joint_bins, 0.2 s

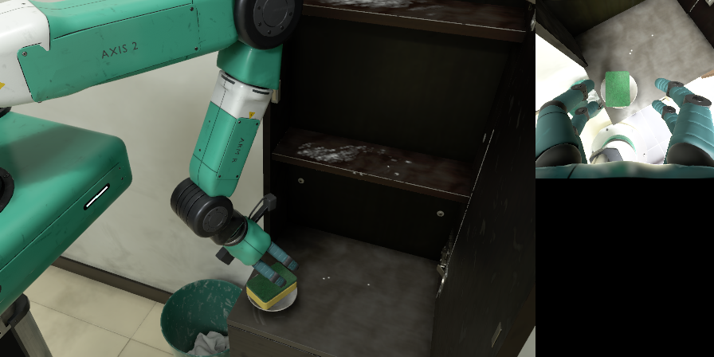R joints -59 81 125 -3 -59 88, 274 369 714, 25 48 -84, 89 -46 0, 84, tips 18 -50 147, 18 50 146, -18 50 147, -18 -50 147. Torso joints 900. Camera 502 -217 1394, -29 74 -61, 93 37 0

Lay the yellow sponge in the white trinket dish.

128 126 129 128 128 128 170 128 128 128 128 128 128 128 128 128 128 128 128 128
